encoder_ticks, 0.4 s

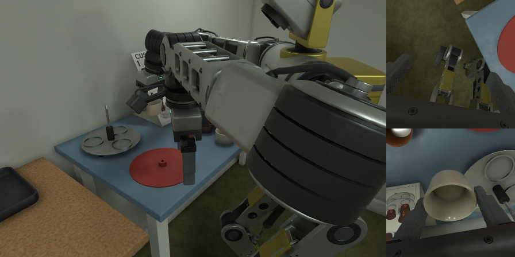R joints 92 40 -82 109 -98 102 -79, 449 -166 137, 19 -13 -97, 56 83 0, 67. L joints 121 61 -102 131 -68 92 -100, 310 210 171, 0 0 -100, 18 -98 0, 110. Torso joints 349. Base. Camera 276 634 463, 4 -89 -46, -100 -4 0
3099,2502,1118,3287,927,3206,1152,67,3430,2738,885,3543,1269,3093,906,110,349,0,0,2048

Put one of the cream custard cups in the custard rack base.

3077,2370,1092,3090,871,3132,987,63,3430,2739,885,3543,1269,3093,905,110,349,0,0,2048
